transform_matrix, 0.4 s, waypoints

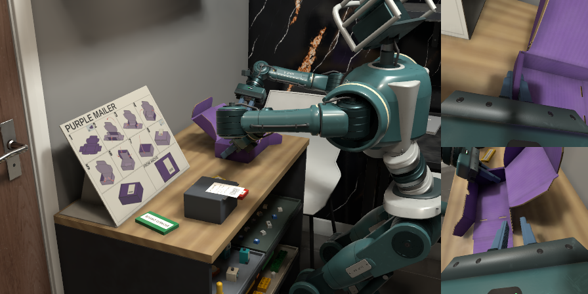R 574 -147 865, 0 76 -65, 99 9 10, 26. L 511 80 800, 71 6 -70, 8 -100 0, 9. Base. Camera -313 1514 1489, 47 -80 -37, -86 -51 -1
right matrix: -0.134 0.991 -0.004 0.574 0.641 0.089 0.763 -0.147 0.756 0.099 -0.647 0.865; gripper: 0.026
left matrix: 0.699 0.079 0.711 0.511 0.053 -0.997 0.058 0.080 0.714 -0.003 -0.701 0.800; gripper: 0.009
base: 0.000 0.000 0.000

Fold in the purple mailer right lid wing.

right matrix: -0.142 0.990 0.003 0.574 0.662 0.092 0.744 -0.147 0.736 0.108 -0.668 0.864
left matrix: 0.684 0.090 0.724 0.513 0.057 -0.996 0.069 0.080 0.728 -0.006 -0.686 0.794; gripper: 0.000
